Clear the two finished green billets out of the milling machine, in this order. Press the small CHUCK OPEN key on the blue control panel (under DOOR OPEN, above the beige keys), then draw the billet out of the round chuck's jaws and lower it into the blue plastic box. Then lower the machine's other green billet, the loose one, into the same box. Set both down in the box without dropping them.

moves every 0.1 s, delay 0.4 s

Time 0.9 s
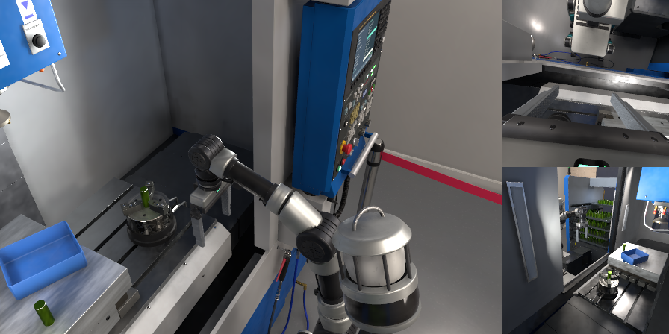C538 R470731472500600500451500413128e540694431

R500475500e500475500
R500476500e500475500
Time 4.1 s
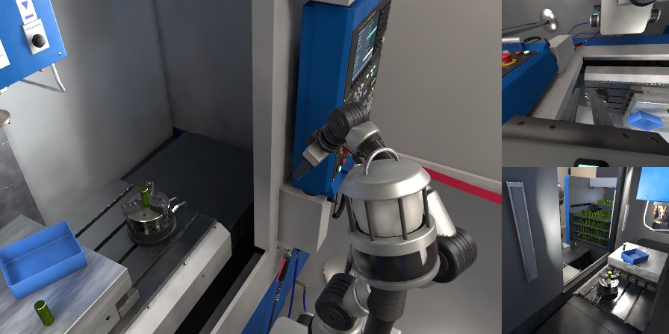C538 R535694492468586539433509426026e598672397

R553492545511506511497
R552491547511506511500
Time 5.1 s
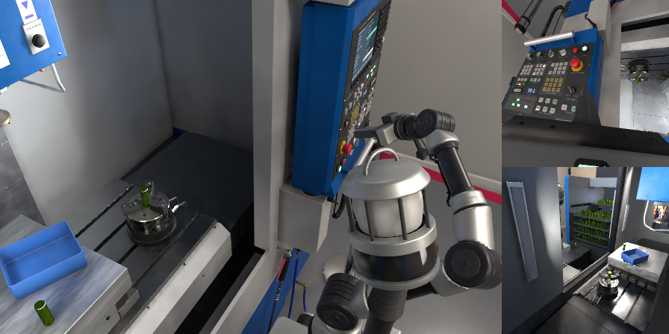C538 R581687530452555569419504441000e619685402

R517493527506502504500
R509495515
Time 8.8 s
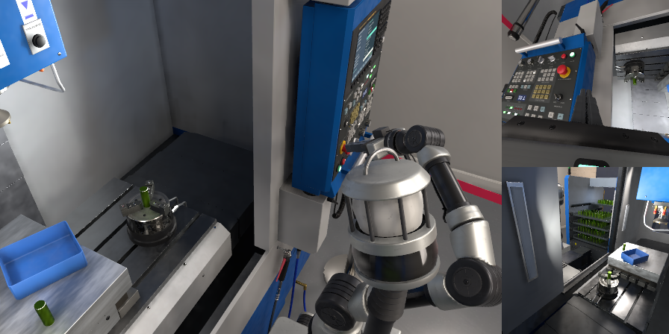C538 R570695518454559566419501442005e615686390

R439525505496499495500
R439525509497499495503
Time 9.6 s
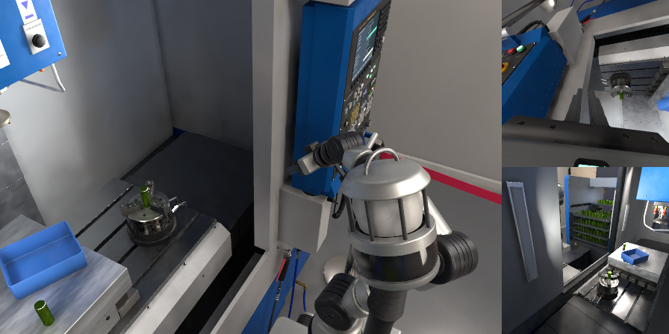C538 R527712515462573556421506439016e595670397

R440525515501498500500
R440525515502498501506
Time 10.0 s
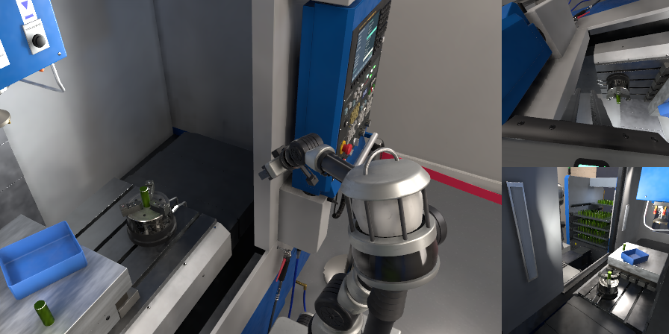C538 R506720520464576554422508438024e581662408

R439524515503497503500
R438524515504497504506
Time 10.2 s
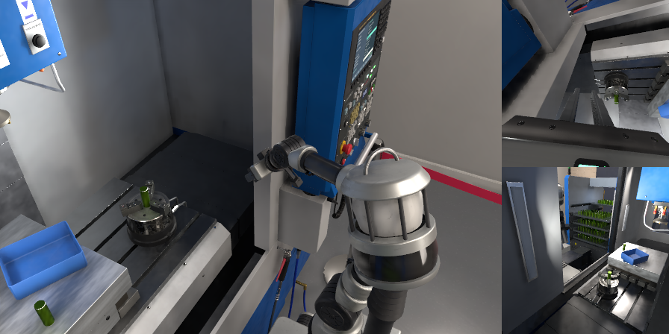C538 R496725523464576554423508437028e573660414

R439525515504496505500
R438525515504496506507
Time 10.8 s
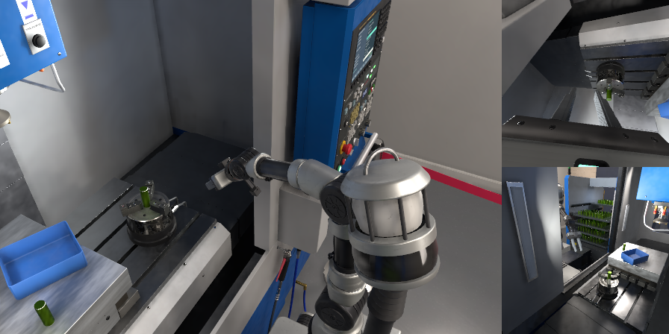C538 R464738530458572555425508434045e550659429

R439525514507494511500
R439524514507494512506
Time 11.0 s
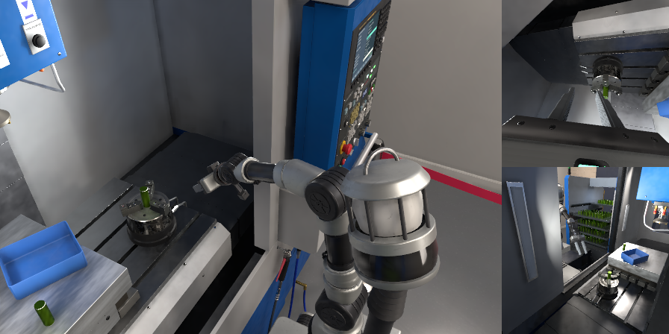C538 R453743533454569556427507432052e542661434

R444523512507494511500
R450519511507494511503
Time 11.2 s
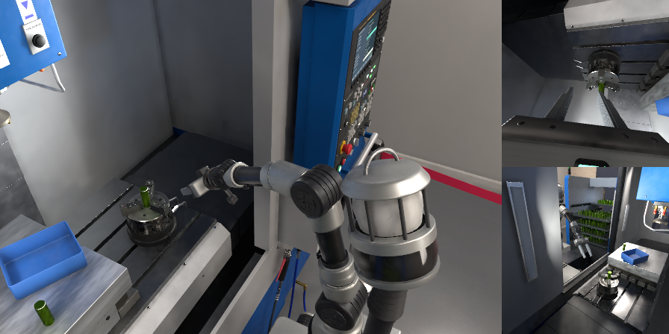C538 R442747535450565556429505430059e534663438

R462514508506495509500
R473509506504497507500
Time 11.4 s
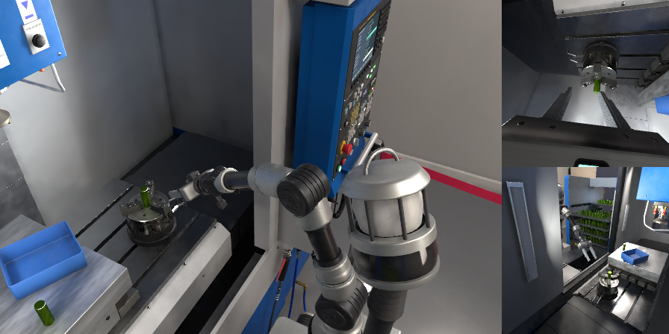C538 R432752537444560557431503428066e527667443

R485504504
R493501502501499502500
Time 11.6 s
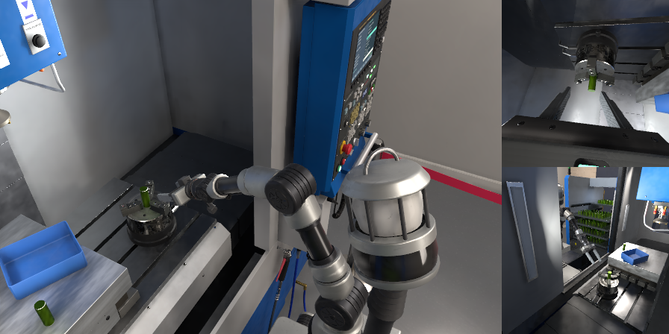C538 R421756539438554557433502426072e520671448

hold
hold
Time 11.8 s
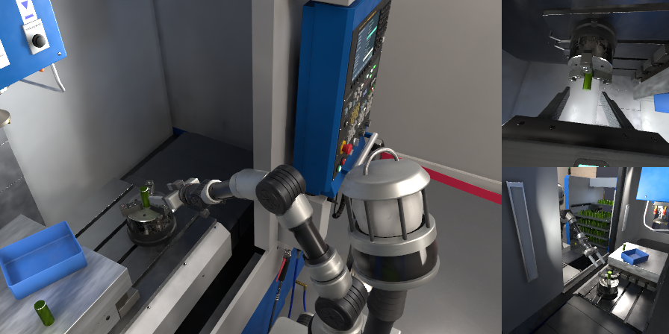C538 R414760541433549556436501424075e515675452

hold
R496502505501500500496
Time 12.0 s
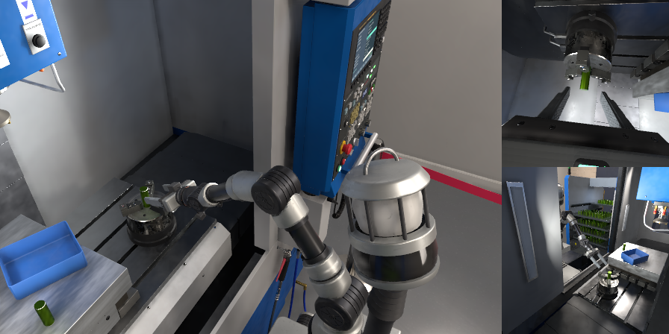C538 R410761541432546557436500423075e513677454

R490506510501500500490
R484511516501500501500
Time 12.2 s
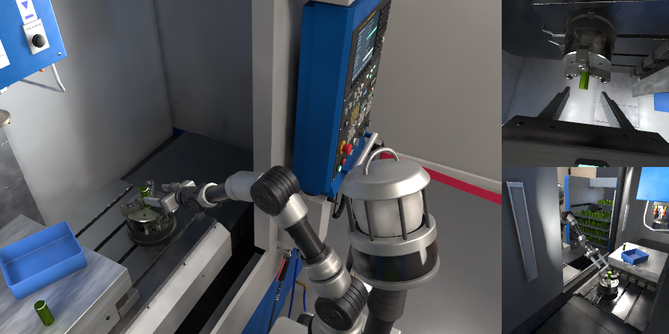C538 R410761542431546556437500423075e513677454

R480513520501500501492
R477514522
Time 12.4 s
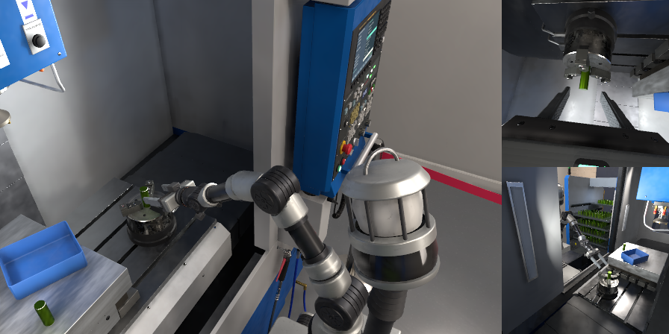C538 R410761542431545556437500423075e513677454

R476515522501501501494
R477515520
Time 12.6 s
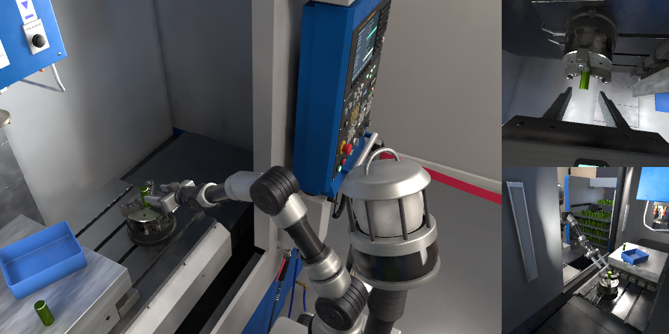C538 R409761543431545557437500423065e512679455

R479513518500500501497
R483510514
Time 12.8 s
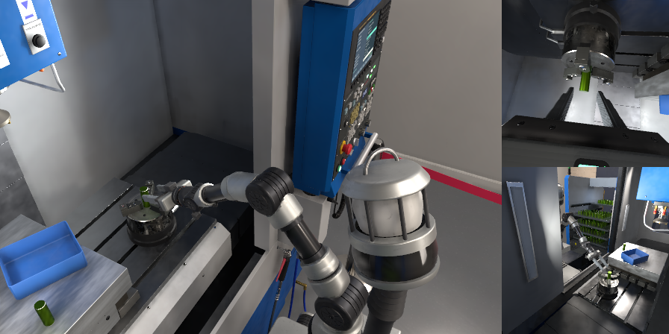C538 R405764546431544557437500423057e509682458

R488508511500500500500
R493504506
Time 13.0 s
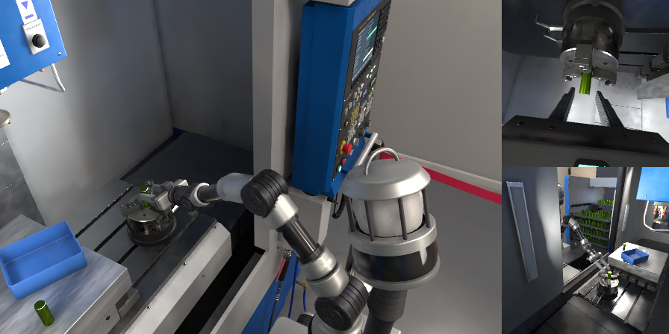C538 R401766550431544557437500423051e505687461

R497502502
hold
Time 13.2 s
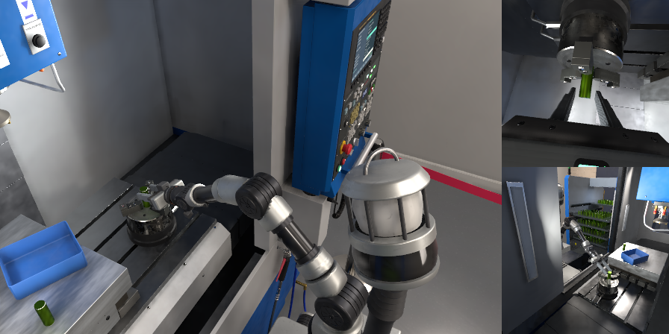C538 R397769553431544557436500423048e502691463

R500500500500500500460
R500500500500500500460
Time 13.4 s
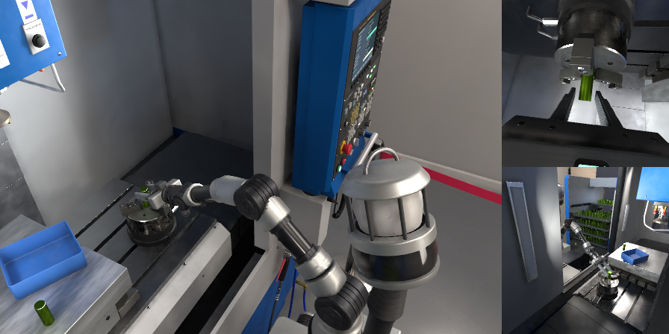C538 R395770556431544557436500423048e501694465

R500500500500500500460
R500500500500500500490
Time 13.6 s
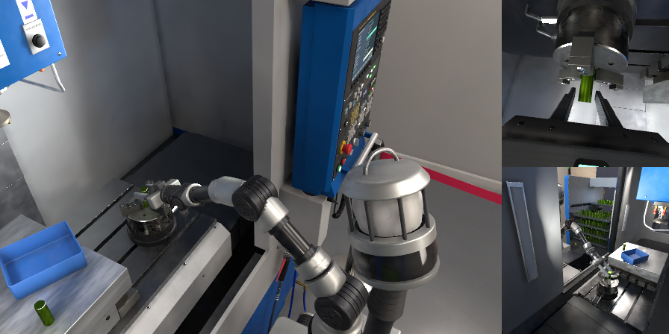C538 R394771556431544557436500423048e500695466

R500500500500500500490
R500500500500500500490
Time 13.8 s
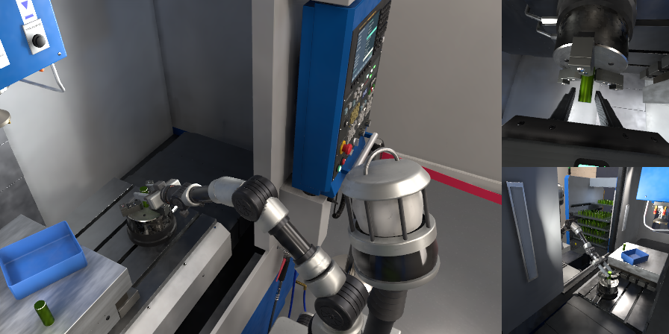C538 R394771556431544557436500423044e500695466

hold
hold
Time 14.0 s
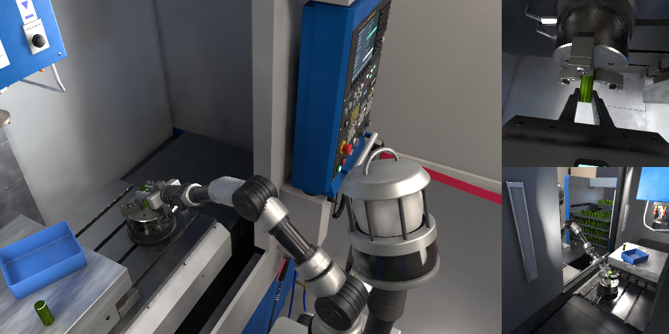C538 R394771556431544557436500423029e500695466

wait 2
R500491500
R500480500
R499464500
R499452499
R495444495500499500500
R491441489500498500500
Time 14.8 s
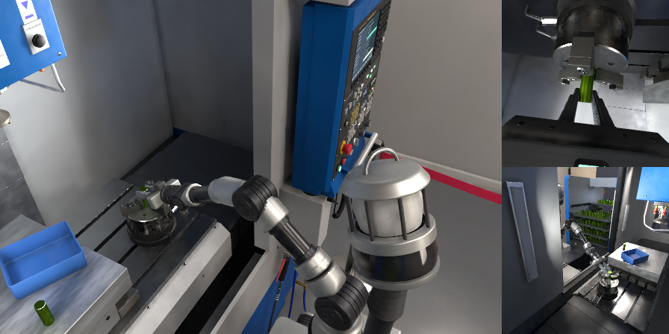C538 R394771556431544557436500423029e500695466

R483444479500497500500
R475452469500495500500
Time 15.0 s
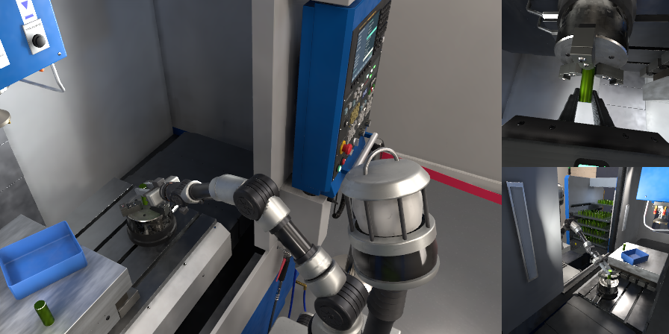C538 R394766556431544557436500423029e502693465

R467464460501494501500
R462476455501493501500
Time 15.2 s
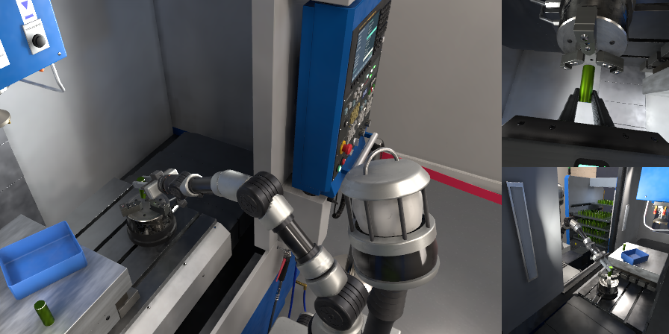C538 R393756556431544557436500423029e504689463

R459487450500493501500
R458494449500492500500
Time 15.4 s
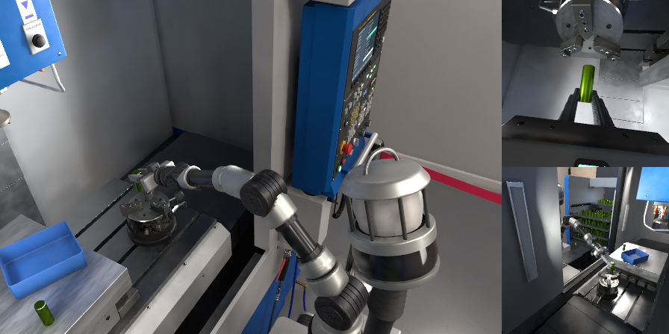C538 R391746553430544556438500422029e506686461

R458498448500492500500
R457499448500492500500
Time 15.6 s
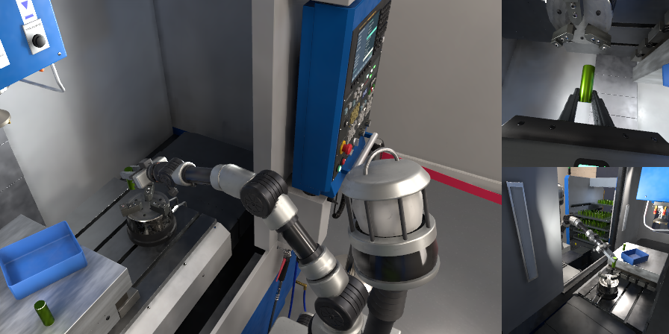C538 R386739546428544554440500420029e506685459

R457500447500492501500
R458500448500492500500
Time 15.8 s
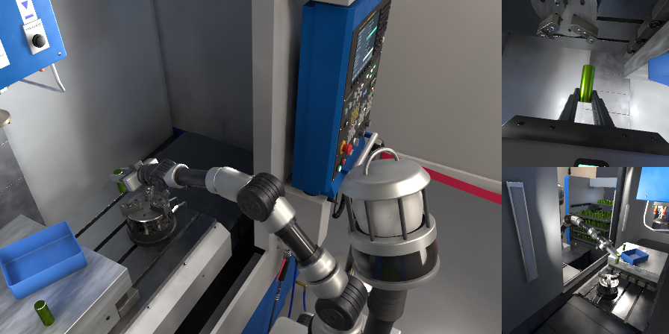C538 R379736538425543551444500417029e504685455

R458500448500492500500
R458499448500492500500
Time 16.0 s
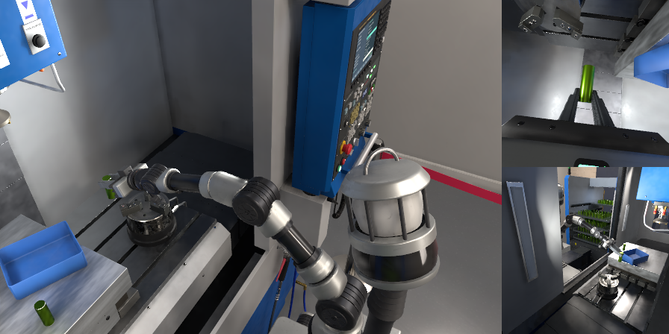C538 R371736529423544547448500415029e501686453

R458500448500492501500
R459499449500492501500
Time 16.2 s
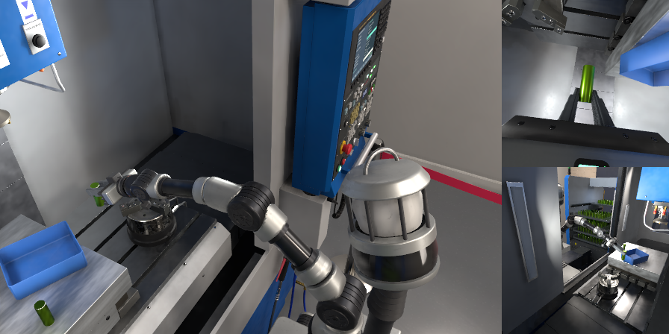C538 R364736520421544543452500412029e497688450

R462499453500493501500
R466500458500494500500
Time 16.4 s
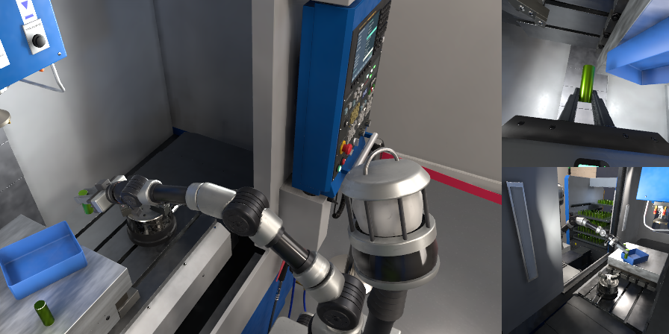C538 R357736511419544539456500410029e494691447

R474500468500495500500
R482500477
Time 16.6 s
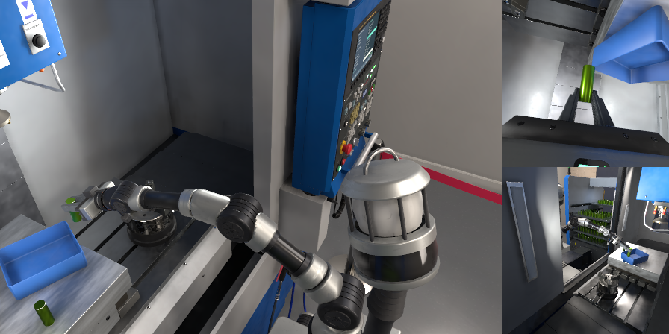C538 R349736502418544536460500408029e490694445

R491499488500498501500
R496499494
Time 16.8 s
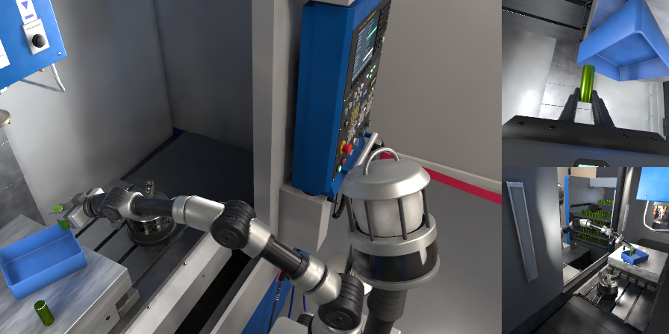C538 R342736493416544532465500406029e486698443

hold
hold
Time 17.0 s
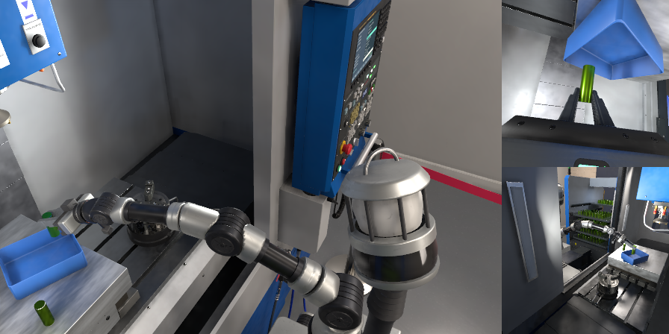C538 R337736487415544529467500405029e482703442

hold
R500508500
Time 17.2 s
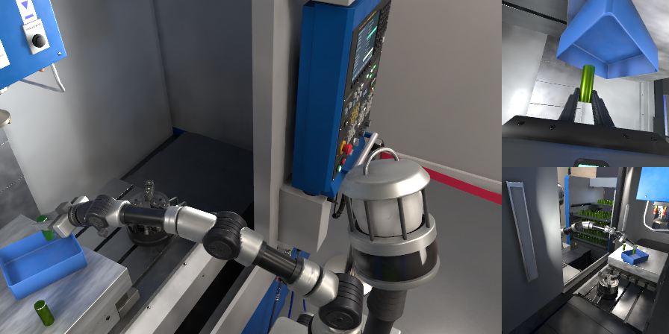C538 R335736484415544528469500405029e481705441

R500518500
R500530499
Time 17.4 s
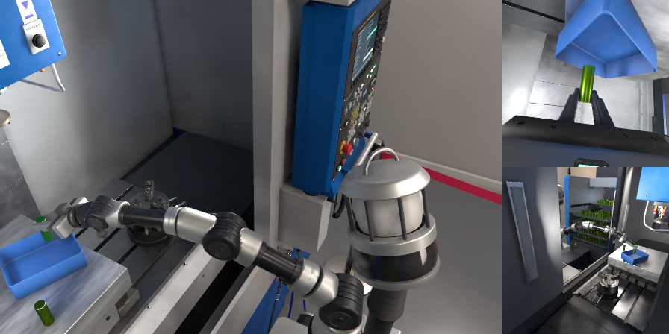C538 R335736483414543528469500405029e481705441

R500537499
R500538499
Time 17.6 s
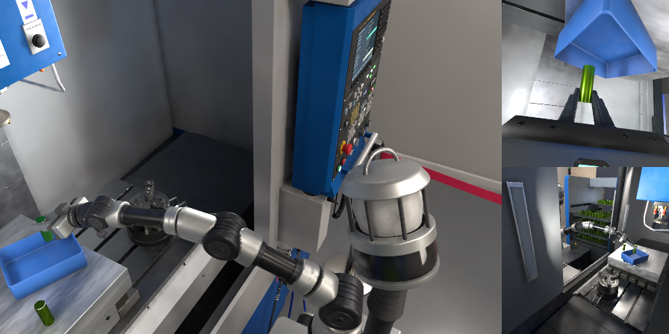C538 R335736483414543528469500405029e481705441

R500535500
R500527500
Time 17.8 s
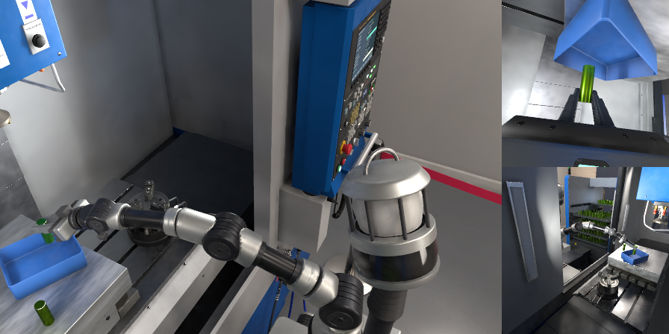C538 R335740483414543528469500405029e481705441

R500520500500500499500
R500513500
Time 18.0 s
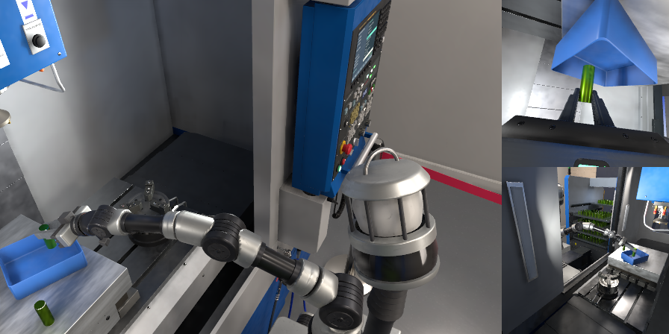C538 R335746483414543528469500405029e480706441

R500509500
R500506500
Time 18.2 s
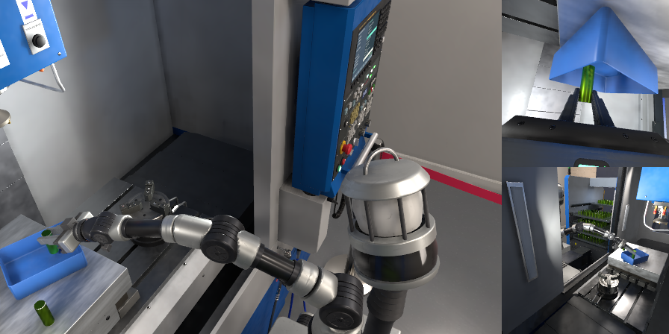C538 R335752483414543528469500405029e480707440

hold
hold
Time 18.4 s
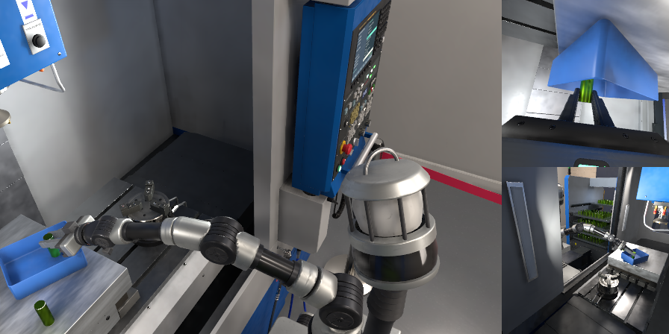C538 R334756483414544528469500405029e479708440

R500504500500500500515
hold
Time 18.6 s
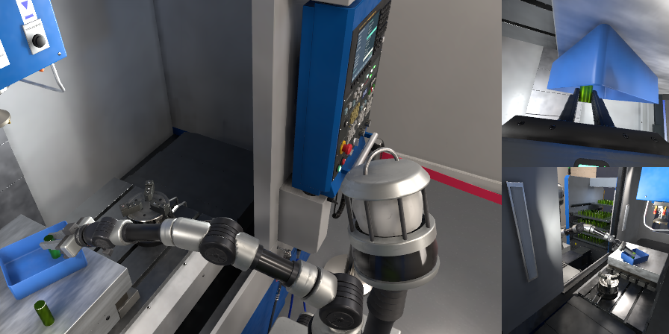C538 R334757483414544528469500405029e479709440

R500503500
hold
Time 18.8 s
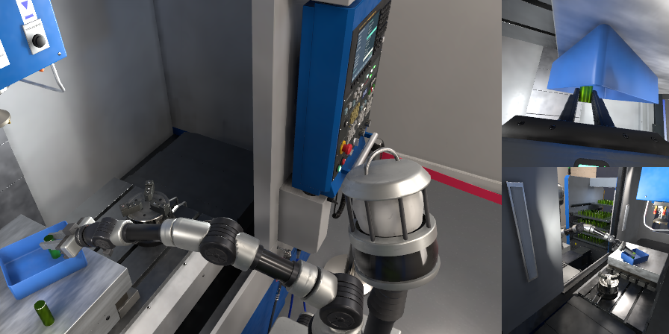C538 R334757483414543528469500405029e479709440

hold
hold
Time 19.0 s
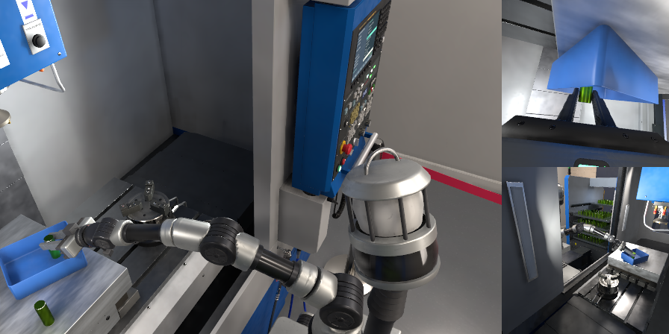C538 R335758483414544528469500405043e479709440

R507494498
R514487495500500500503
R524477491
